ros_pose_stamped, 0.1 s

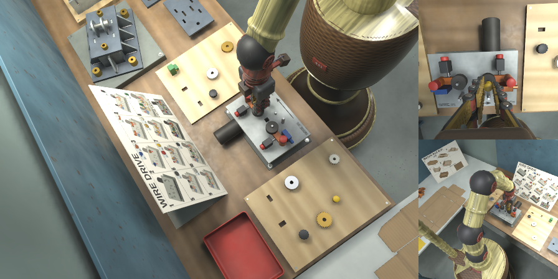R 499 -2 111, -1 0 -100, -17 -99 0, 16. Camera 776 287 1007, -11 -33 -94, -72 68 -15
pose: {position: {x: 0.4987, y: -0.0018, z: 0.1107}, orientation: {x: 0.996, y: -0.084, z: -0.003, w: 0.002}}
gripper: {position: 0.0157}

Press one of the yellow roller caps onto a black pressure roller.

pose: {position: {x: 0.4988, y: -0.0015, z: 0.1071}, orientation: {x: 0.996, y: -0.084, z: 0.000, w: -0.001}}
gripper: {position: 0.0090}
